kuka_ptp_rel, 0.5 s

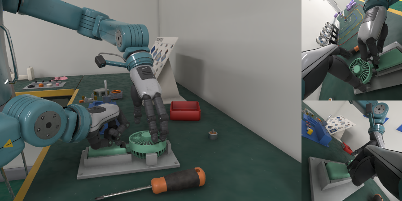R joints 1 29 -35 123 23 -33 -3, 382 -37 48, 35 37 -86, 60 62 51, 0, tips 21 44 80, 17 49 125, 6 44 74. L joints 77 23 -92 95 71 -45 -1, 450 -31 77, 1 0 -100, -27 96 0, 96, tips 15 10 124, 24 -104 125, 6 -104 125. Torso joints 316. Base. Camera 374 -543 278, 16 95 -26, 98 -17 -3

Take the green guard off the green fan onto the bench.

R: PTP_REL {A1 0.05, A2 -0.04, A3 -0.02, A4 -0.05, A5 0.00, A6 -0.04, A7 0.00}
R: SET_index({index_x 0.1, index_y -1.0, index_z -0.7})
L: PTP_REL {A1 -2.37, A2 -0.62, A3 -0.78, A4 -2.24, A5 -1.28, A6 1.97, A7 -1.35}
